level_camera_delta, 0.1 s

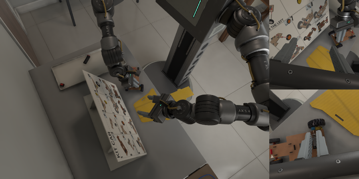R 69 984 503, 54 84 1, 1 0 -100, 11. L 95 796 307, -60 71 38, 54 0 84, 74. Base. Camera 1032, 5 90 43, 100 -6 0

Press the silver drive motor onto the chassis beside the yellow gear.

R500508500500500500496 L500501499 B500500500
